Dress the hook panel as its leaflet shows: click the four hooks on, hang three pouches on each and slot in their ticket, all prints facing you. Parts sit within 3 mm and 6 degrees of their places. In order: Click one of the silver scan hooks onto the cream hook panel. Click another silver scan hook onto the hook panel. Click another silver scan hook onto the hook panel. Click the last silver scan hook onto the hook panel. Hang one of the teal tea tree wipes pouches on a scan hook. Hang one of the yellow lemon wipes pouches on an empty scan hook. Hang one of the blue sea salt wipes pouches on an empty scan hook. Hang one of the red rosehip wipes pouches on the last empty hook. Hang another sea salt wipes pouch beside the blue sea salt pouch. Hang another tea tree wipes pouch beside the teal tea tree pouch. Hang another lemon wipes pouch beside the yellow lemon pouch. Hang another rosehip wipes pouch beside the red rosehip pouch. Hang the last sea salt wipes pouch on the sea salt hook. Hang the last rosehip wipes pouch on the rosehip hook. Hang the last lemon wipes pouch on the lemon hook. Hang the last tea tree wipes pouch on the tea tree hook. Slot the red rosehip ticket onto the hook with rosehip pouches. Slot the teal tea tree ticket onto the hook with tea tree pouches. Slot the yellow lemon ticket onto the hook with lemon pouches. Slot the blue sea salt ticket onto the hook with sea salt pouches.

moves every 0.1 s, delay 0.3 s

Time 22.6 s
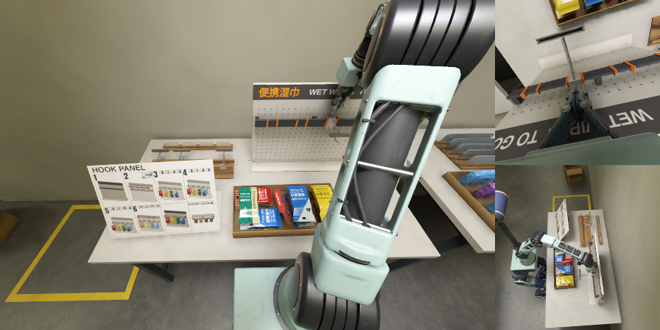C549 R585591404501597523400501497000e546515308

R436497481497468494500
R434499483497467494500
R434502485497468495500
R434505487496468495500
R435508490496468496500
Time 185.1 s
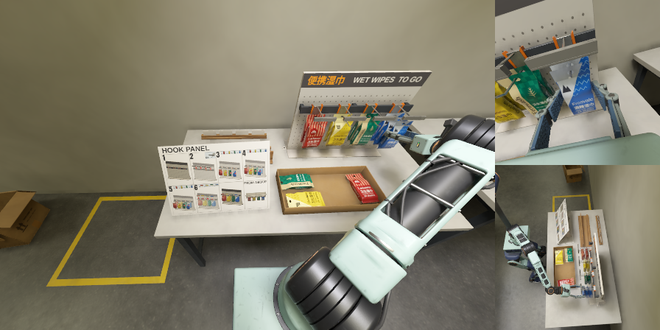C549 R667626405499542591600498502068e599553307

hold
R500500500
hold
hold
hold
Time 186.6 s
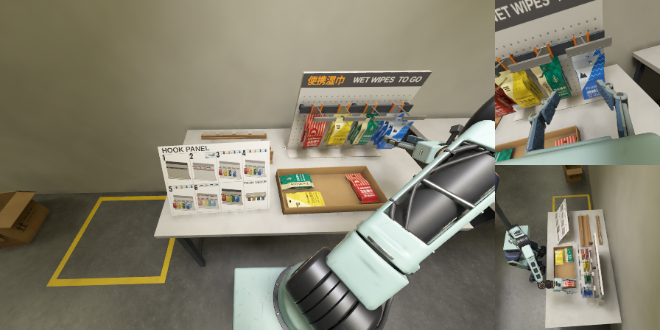C549 R653620389500542591600498501087e592536300

R431511498
R431505506
R432498513
R432493518
R438490518499499501500
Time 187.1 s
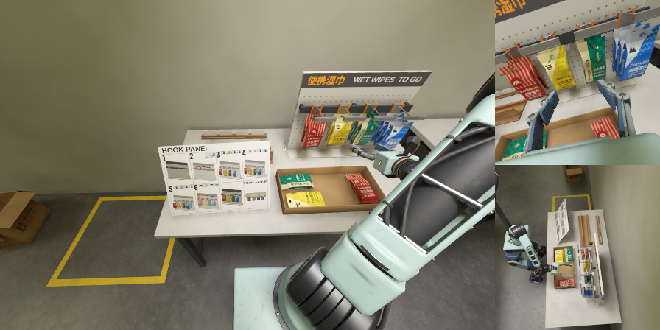C549 R617624383500542591600499501092e578521296

R445489516
R456490513
R471494510
R484497507
R494499503
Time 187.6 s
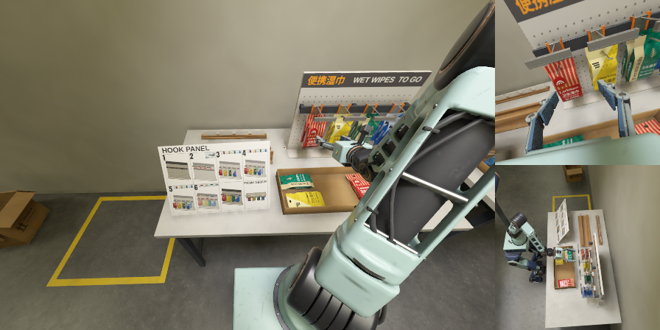C549 R583620392499542591600499502092e561513296

hold
R500500500
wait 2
R500503507
R500506514
R499509519
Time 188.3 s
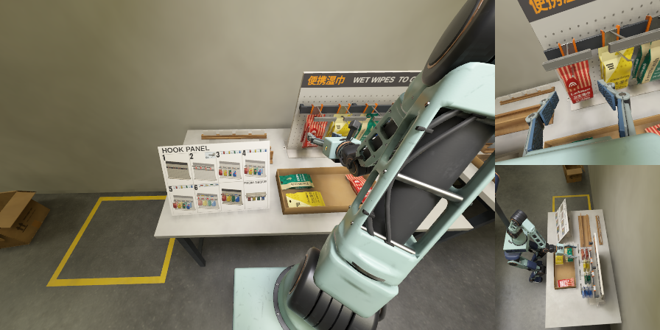C549 R577619394498542591600500502092e556511296

R499508519
R499508519
R499508518
R499507516
R500506513
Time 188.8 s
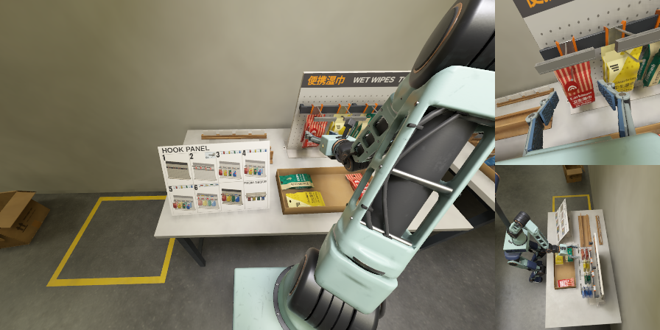C549 R577622401498542591600500502092e558514302

R500503507
hold
hold
R500500500500500500476
hold
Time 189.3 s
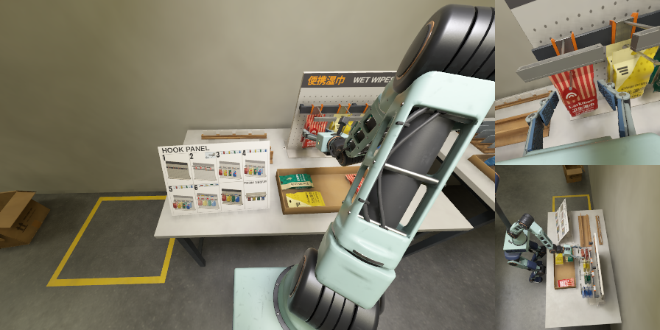C549 R577625409498542591600500502092e559518307

hold
hold
hold
hold
hold
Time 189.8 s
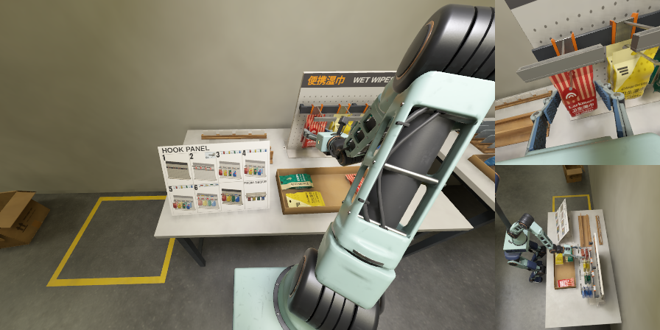C549 R577625409498542591600500502081e559518308

hold
R500500502
R500499503
R499499504
R499499504
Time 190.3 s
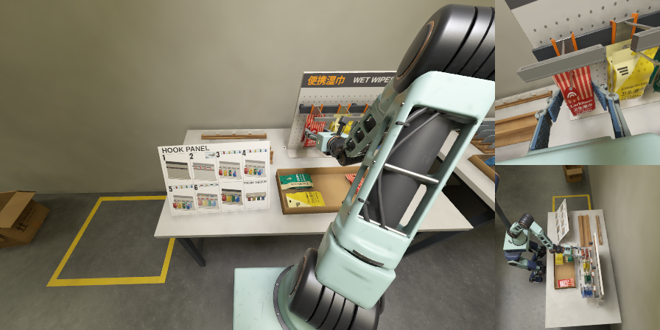C549 R577625409498542591600500502069e559518308

R500500504
R501501503
R500501502
hold
hold
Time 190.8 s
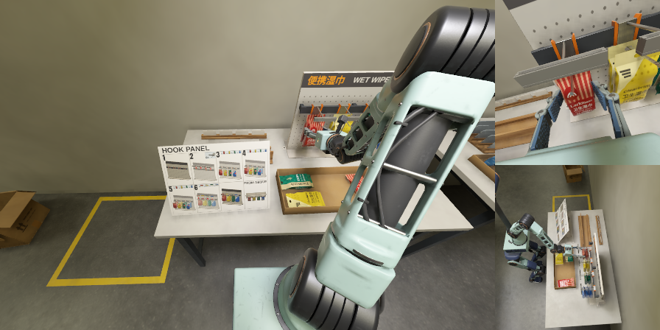C549 R576625411498542591600500502069e559519308

R500500500500502500500
R500500499500504500500
R499500499500505500500
R499500499500504500500
R500500499500503500500
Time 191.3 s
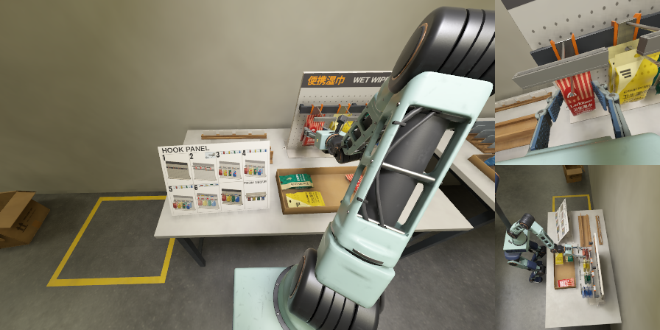C549 R576625412500542591600500500069e559519309

hold
hold
hold
R500500500500500500523
hold
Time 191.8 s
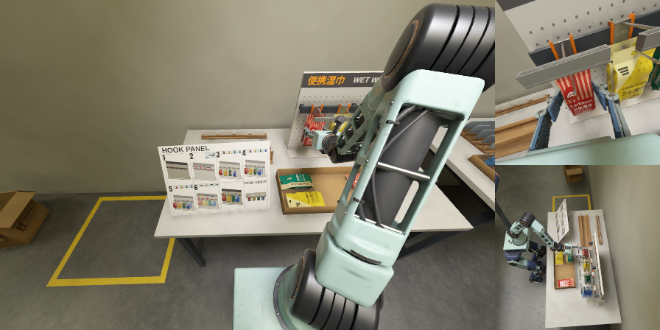C549 R576625411505542591600500495069e556518309

hold
hold
hold
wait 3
R500498495
R501493485
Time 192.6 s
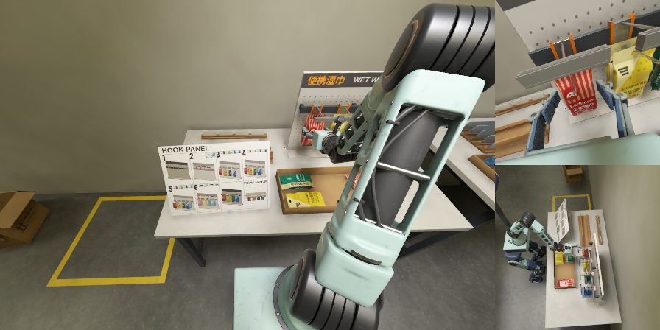C549 R576625411505542591600500495093e556518309

R501488476
R501486470
R508495471496499501500
R520510473488497502500
R528521477483496502460
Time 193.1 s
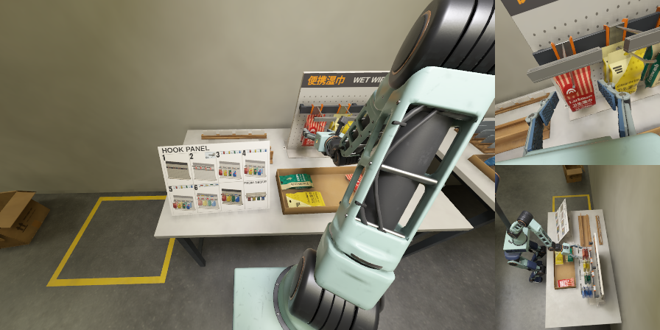C549 R576623407505542591600500495092e555515304

R532524479482495501460
R533524479482494501460
R535521480482494500460e515506501
R535516483482494499460e503507512
R535514485482494498468e495510523
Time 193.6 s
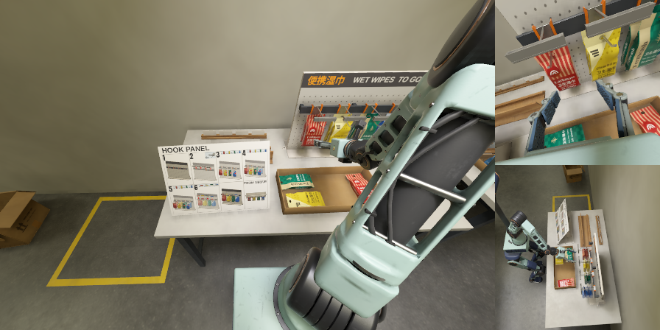C549 R585626392500558582600501499087e559512296

R536514485480494497500e492514531
R543515484475496495500e490521539
R548516485470498493500
R547519485469499493500
R541520486472500494500
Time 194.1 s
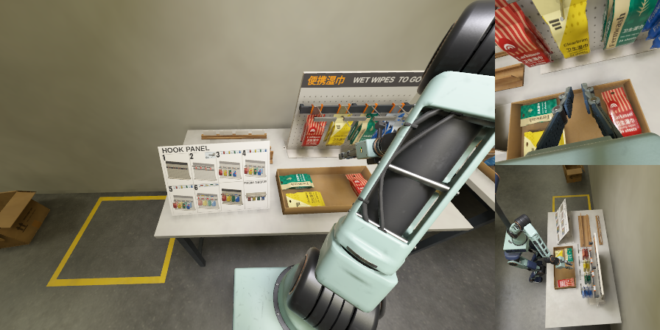C549 R608637381493584554599501511022e562517304

R529517489480501497500
R518513493488501498500
R507507497495500499500
R501502499
hold
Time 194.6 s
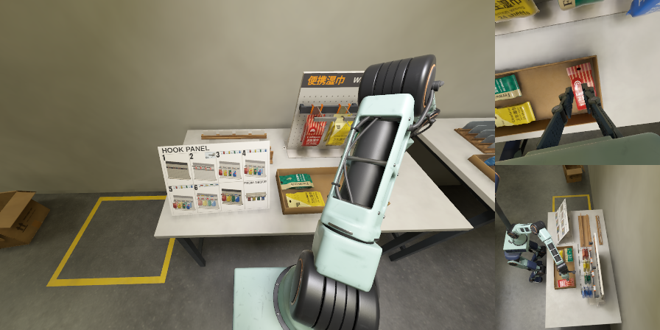C549 R630645374501600509599498513022e563538326

hold
hold
R501513497
R502525493
R503532491
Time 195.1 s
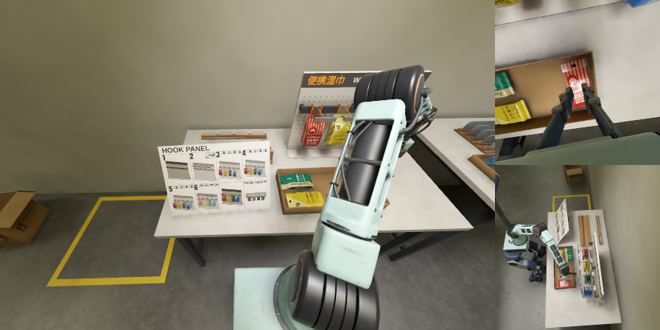C549 R633647372502600501599498513022e563541328

R503533491
R501528494
R499519499
R495510500
R490503498
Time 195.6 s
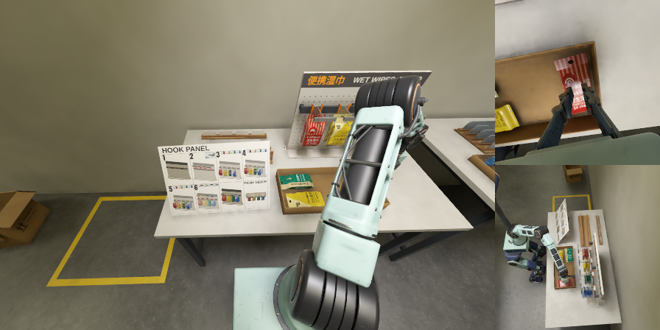C549 R634662368502600501599498513022e566546330

R486502498
R485501498
R487501498
R490499499500501500540
R495489502500501500540
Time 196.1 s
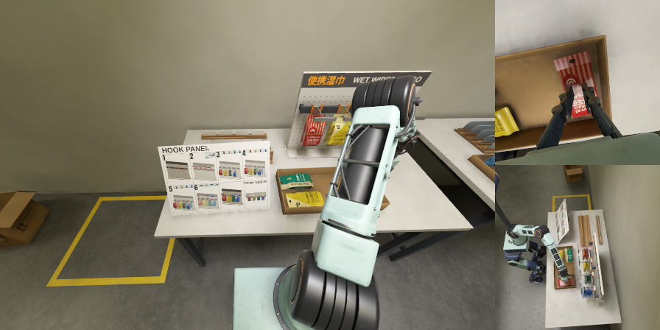C549 R630665368502600501599498513022e565546331

R499478505500500500540
R501474508500500500540
R501479508500500500540
R500489505500500500539
R500497502
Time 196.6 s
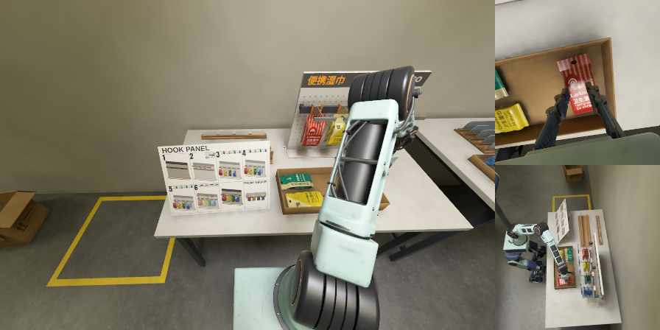C549 R626659369502600502599497512047e561542330

hold
hold
hold
R503507496500500500460
R505514493500500500460
R504518493500500501460
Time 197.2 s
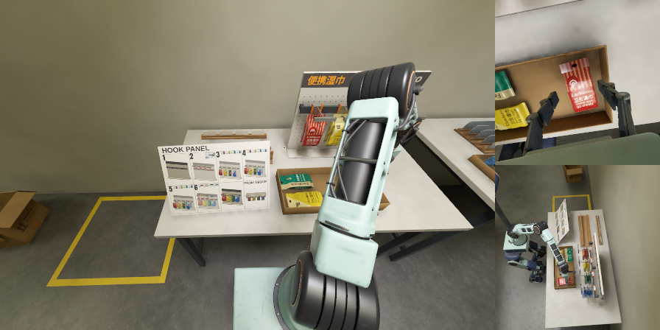C549 R626655371502600502599497512092e560540329

R502519495500500500460
R502517498500500500460
R500512499500500500466
R496506499
R492501499500500500540
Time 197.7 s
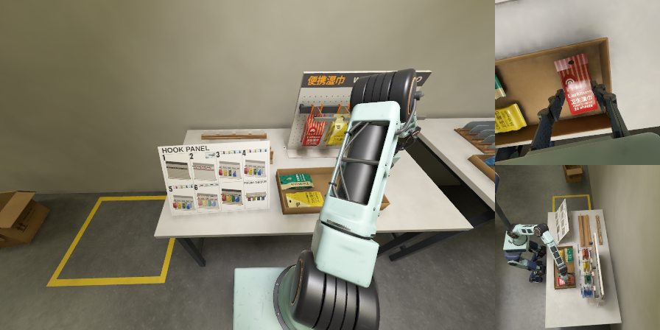C549 R628661368502600501599498512063e563543330

R493490502500500500540
R497479505500500500540
R501476507500500500540
R502479508500500500540
R501489506500500501530
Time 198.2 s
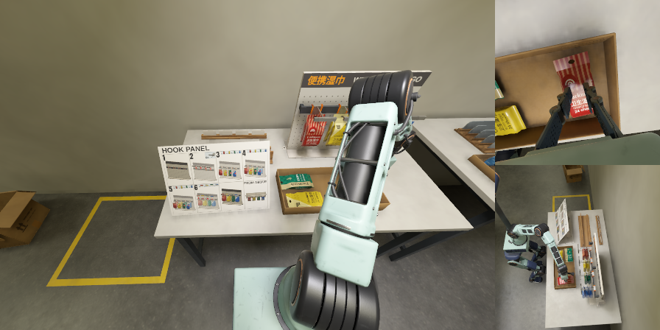C549 R626665368501600501599498512029e562543330

R500497502
R500500500500500500500
hold
hold
hold
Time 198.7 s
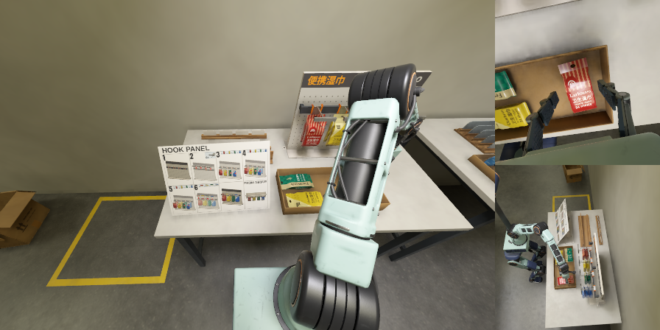C549 R626655371501600501599499512092e561541329

R500511498
R500521497501500500497
R500527498
R501527499
R501523500500500500500
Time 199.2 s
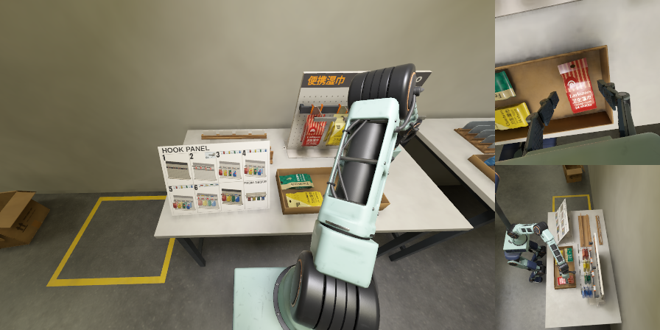C549 R626657371502600502599498512092e561541330

R500518501
R500509500
R500503500
hold
R500500500500500500481
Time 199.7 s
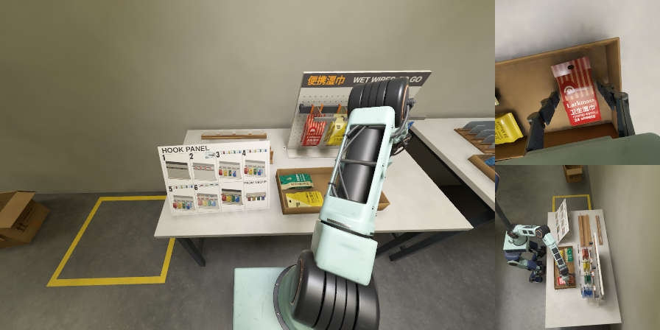C549 R626670370501600502599499512089e564548332

hold
hold
hold
hold
hold
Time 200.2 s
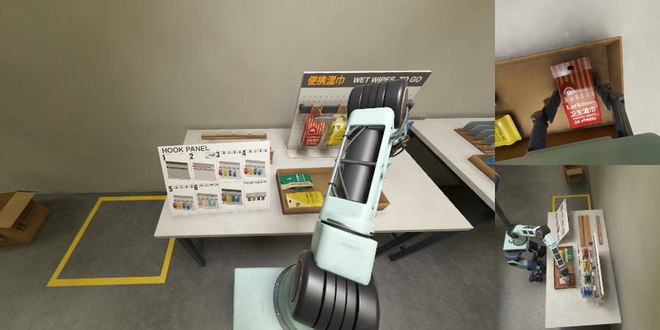C549 R626671370501600502599499512079e564548333

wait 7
R500501500500500500496
hold
hold
hold
hold
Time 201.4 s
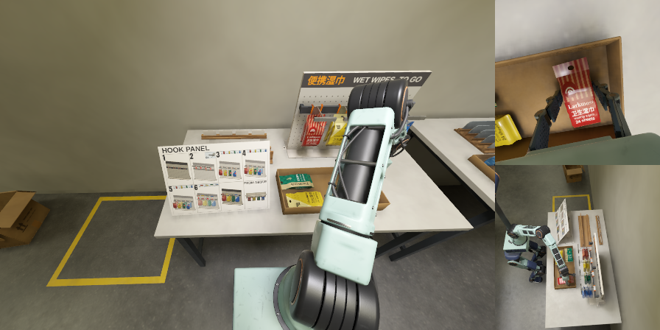C549 R626670370501600502599499512071e564548332

hold
R500490500
R500478500
R500465500
R498459500502500500500
R489457502510500502500
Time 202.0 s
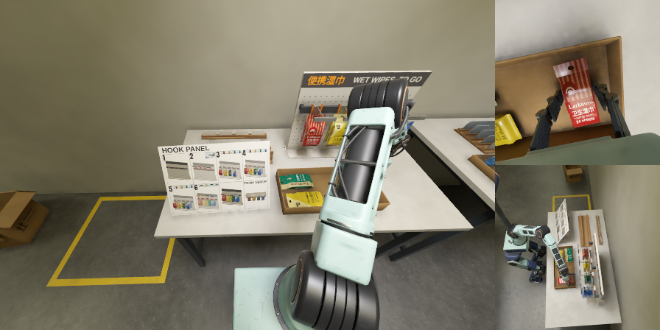C549 R626669370501600502599499512068e564547332

R479459503520500503500
R472462502527501504500
R466462501531502505500
R460462501531502505500
R456464503528503504500
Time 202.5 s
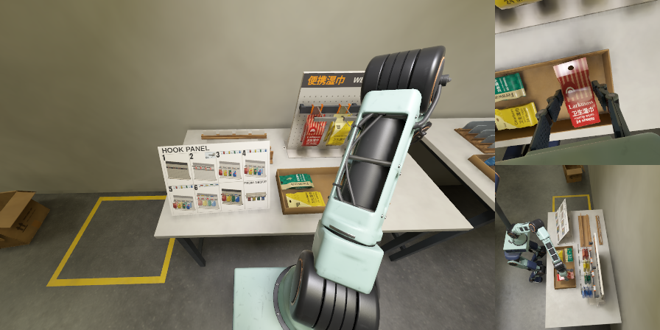C549 R623650371500599514599499512068e560529320

R454469513525504503500
R453474522523504502500
R458478525520503501500
R465482523517502501500
R476487519512501500500
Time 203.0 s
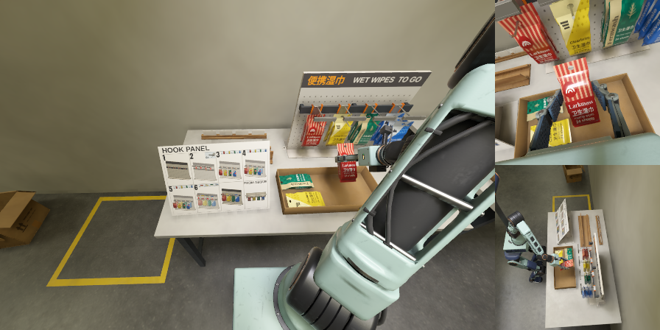C549 R602630373496577564600500507068e559509291

R486492514508501500500
R494496508
hold
R500500500501499500500
hold
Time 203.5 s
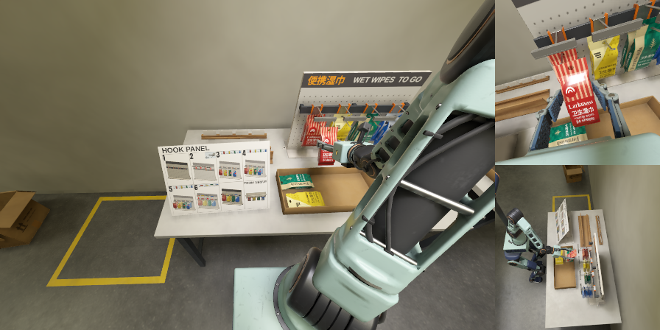C549 R582620385499553585600499502068e554508290

R500500500
hold
hold
R499501506
R499502511499501500500
R499504513
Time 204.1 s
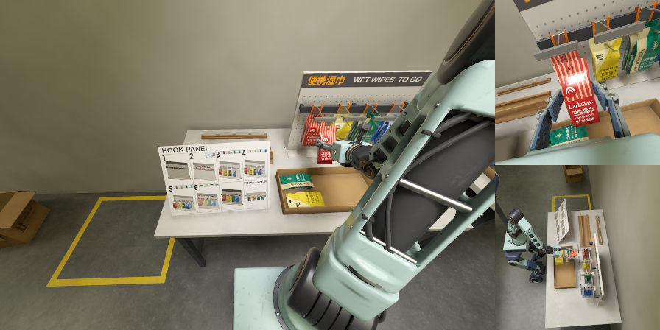C549 R582620386498551586600499502068e555508291

R500505512
R500505512
R500504511500500499500
R499503510
R499502507
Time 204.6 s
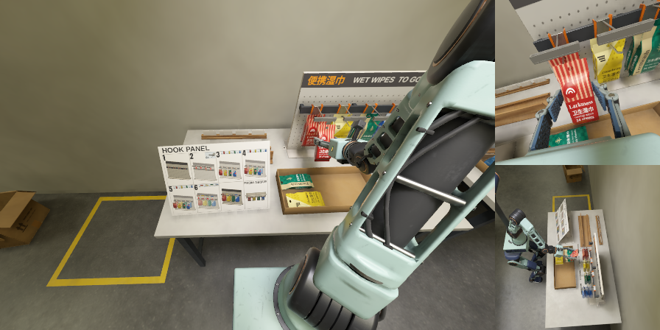C549 R581622391499552586600499502068e555510295

R499502497
R497502487
R492503487
R488504492
R491503497
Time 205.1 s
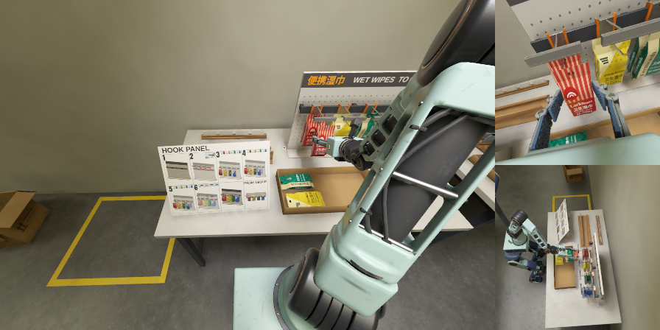C549 R581623394499552586600498502068e556511297

hold
hold
hold
hold
R500494507502500500500
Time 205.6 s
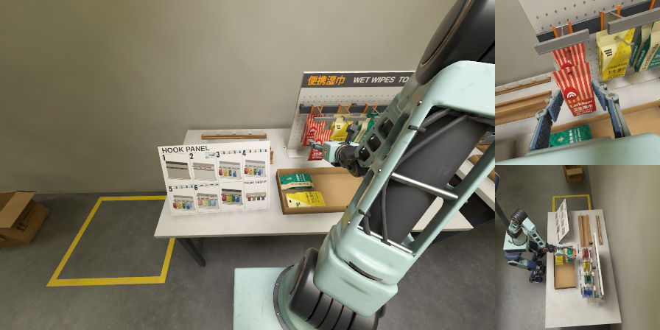C549 R577625390499552586600498502068e554510296

R499490513503501501500
R499494514502500501500
R499499512501500500500
R499503510
R499505508501500500500
R500504508502500500500
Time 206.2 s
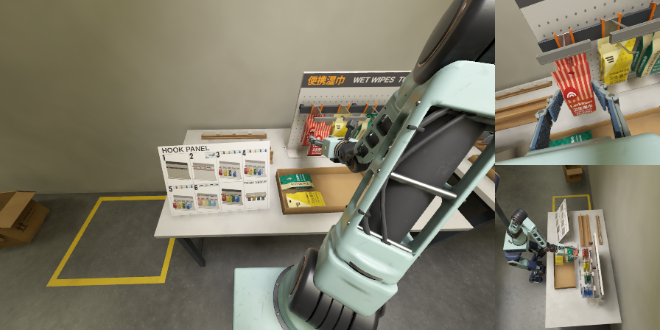C549 R577622394499550587600499501068e554511297

R501503509504500500500
R500502509505500500500
R500502509505500500500
R500501508505500500500
R500501507504500500500
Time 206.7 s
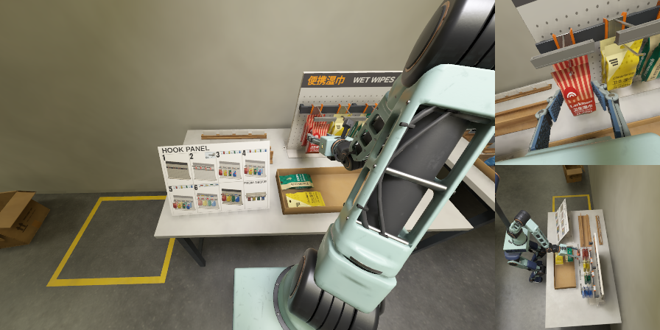C549 R577624400499546589600499501068e556514302

R500499504
R499499502501500500500
hold
hold
R500500499
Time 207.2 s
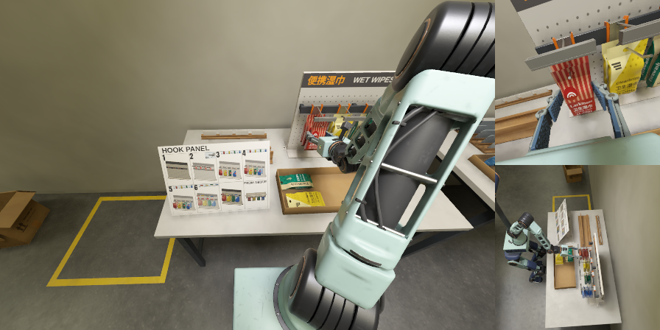C549 R577625404499540592600499501068e558517307

hold
hold
hold
R500500500500500500519
hold
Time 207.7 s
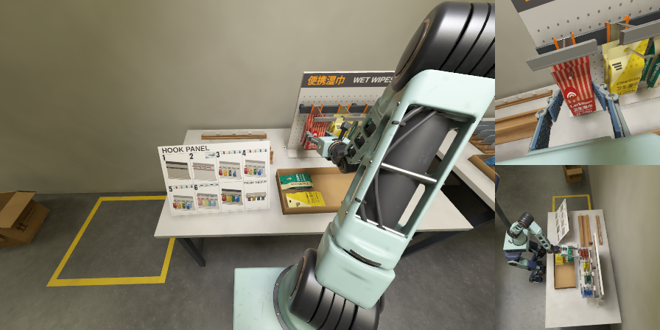C549 R577625404499539592600499501068e558518307

hold
hold
hold
hold
R500498495
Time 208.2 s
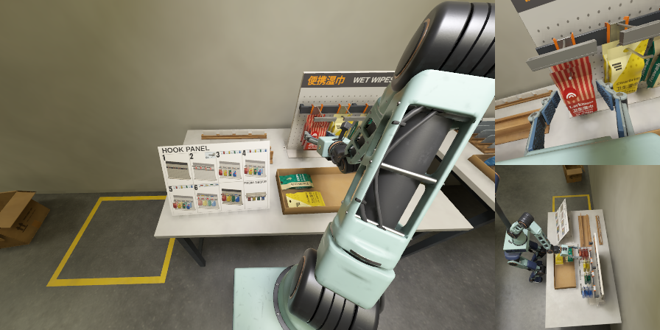C549 R577625404499539592600499501087e558518307

R500493485
R500490475499498498500
R499489469496495496500
R498492469492490492460
R496497471487483486460
R494502473483479482460
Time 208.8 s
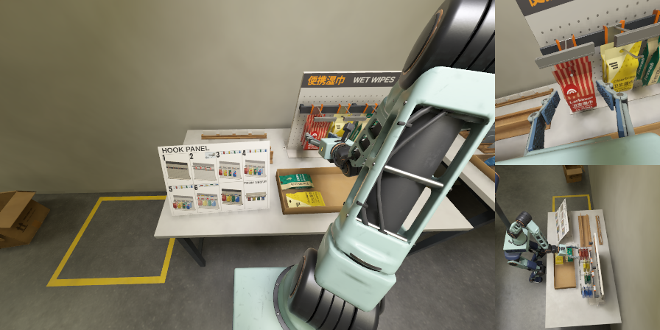C549 R577622397499540592600498502087e557514302

R494505475482477481460
R493508475482477480460
R492512474483477479500
R489515474483477479500
R488518476483477479500
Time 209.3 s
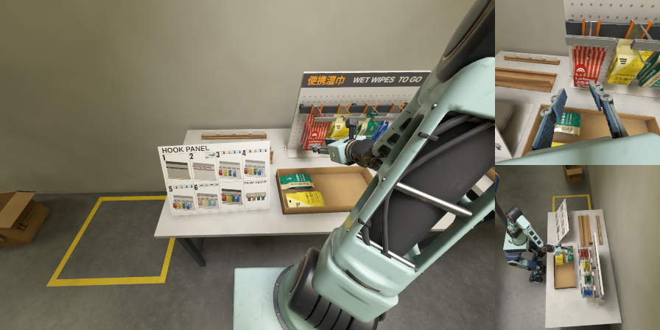C549 R574621382486563576590477536047e551506288

R486522476483477479500
R485525474483477479500
R483527473482477480500
R482530474481477481500
R483532475480478482500
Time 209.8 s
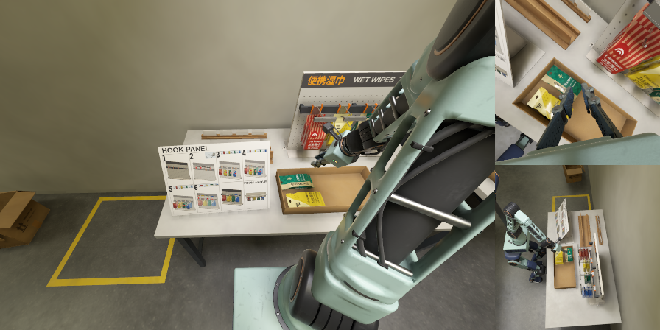C549 R568630368490589545553466578022e543504285

R484531476480479484500
R486527479483482487500
R490521486488488492500
R495513491493493496500
R498506496
